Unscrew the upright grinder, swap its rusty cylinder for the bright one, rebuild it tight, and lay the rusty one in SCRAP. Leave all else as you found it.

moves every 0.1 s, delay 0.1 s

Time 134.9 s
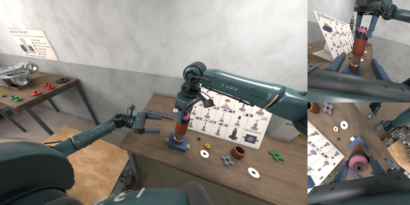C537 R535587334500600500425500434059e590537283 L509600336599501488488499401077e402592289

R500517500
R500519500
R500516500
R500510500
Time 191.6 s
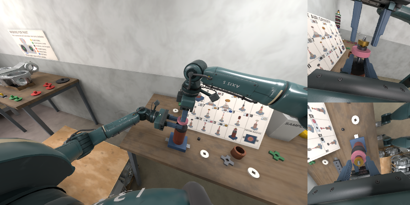C537 R535584334499600500464500407042e589534283 L534596333593500464464500407030e426593304

R502479500500488500500 L460500515
R510485498501484499533 L460500515
R522500495502483497500 L461499514
R534513493503482495500 L470499511
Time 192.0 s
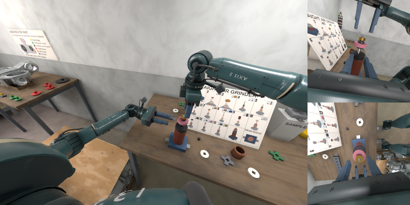C537 R538577334501600501482501402052e591530282 L517596340593500464464500407030e418591303

R541520491503482494500 L487500505
R546523490503483494500
R546524490503484494500 L501500500
R545524490503483493500
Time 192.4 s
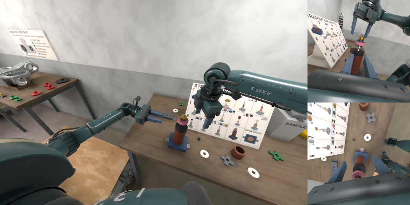C537 R556586330508599507508506401075e603533274 L512596342593500464464500407030e414589302

R545523491502483493500
R546523491502484492500
R546524490502484492500
R546523490501483492500
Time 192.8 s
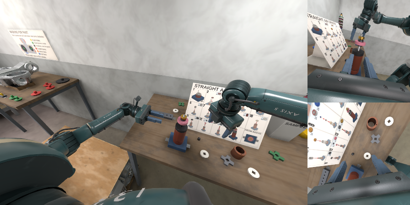C537 R576596325517598514534508406075e615537263 L512596342593500464464500407030e414589302

R546523490501483492500e520504470
R545523490501484491500
R546523490501484491500
R543523491501488492500
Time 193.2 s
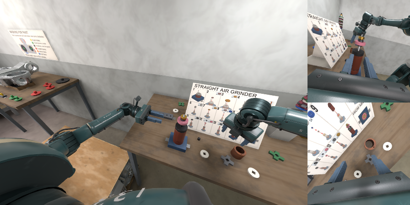C537 R596606321525595520557503418075e623540250 L512596342593500464464500407030e414589302

R541522491502494494500
R531522493503499496500
R518522496
R507517499501500499500
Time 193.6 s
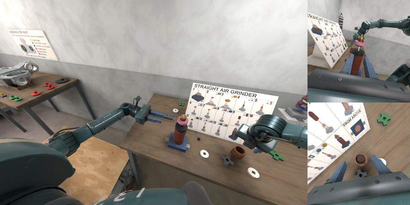C537 R612616317530592525563500423075e628544240 L512596342593500464464500407030e414589302

R501508500
hold
hold
hold
hold
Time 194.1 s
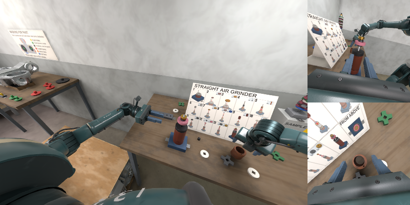C537 R612620317531592526564500423075e628546240 L512596342593500464464500407030e414589302

R500514501e498502505
R500527501
R500527500
R499519500
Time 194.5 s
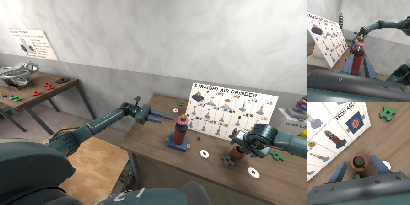C537 R612627317531592525563500423075e627547241 L512596342593500464464500407030e414589302

R499510500
R500503500
hold
R500500500500500500460
R500500500500500500460
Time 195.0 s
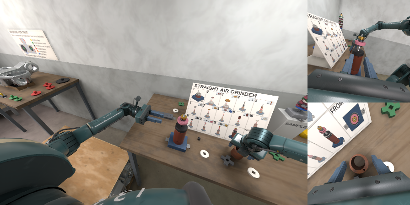C537 R612630317531592526564500423075e626550242 L512596342593500464464500407030e414589302

R500500500500500500460
R500500500500500500460
R500500500500500500460
R500500500500500500490
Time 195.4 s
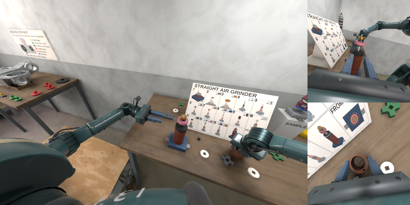C537 R612630317531591526564500423052e626550242 L512596342593500464464500407030e414589302

R500500500500500500490
R500500500500500500490
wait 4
R499490500
R498478499
R492466495
R486459490
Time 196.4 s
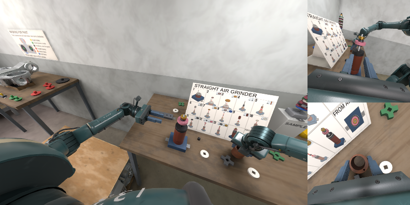C537 R612626317531592526563500423051e627548241 L512596342593500464464500407030e414589302

R480457486e503481494
R479459485
R481466487
R486474490
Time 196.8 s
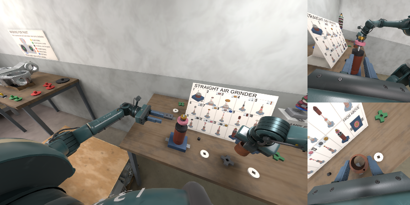C537 R604609312531592526564500423051e629541238 L512596342593500464464500407030e414589302

R492485494
hold
hold
hold
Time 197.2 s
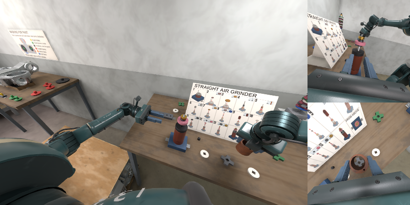C537 R600602309531592526563500423051e629539237 L512596342593500464464500407030e414589302

R499499500500500499500 B500499501
B499497503
R500499500 B498495505
B496492508
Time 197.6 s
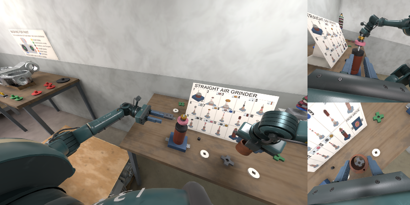C537 R600602309532591526563500423051e629539237 L512596342593500464464500407030e414589303

B495489512
B494486515
B493483517
B492481520
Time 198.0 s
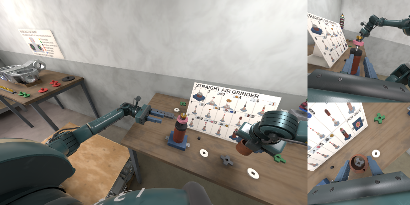C537 R600602309532591526563500423051e628539237 L512596342593500464464500407030e414589303

B491478523
B490476525
B489474528
B488472530
